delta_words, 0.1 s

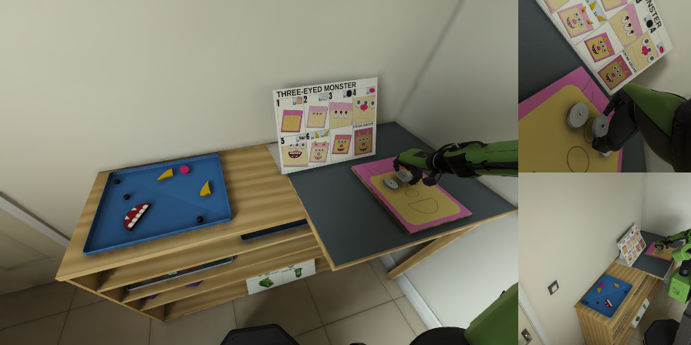R 505 498 474, 29 94 16, -32 -6 95, 32, tips 15 13 125, 15 76 125, 6 44 66, -10 42 59. Base. Head -7 46. Camera 548, 0 72 70, 100 0 0

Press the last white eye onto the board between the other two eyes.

R down 14 near 1 tipnear 2 cw 2 tipright 2 close 15t501507500i501494499m500500500r500500500 B500500500
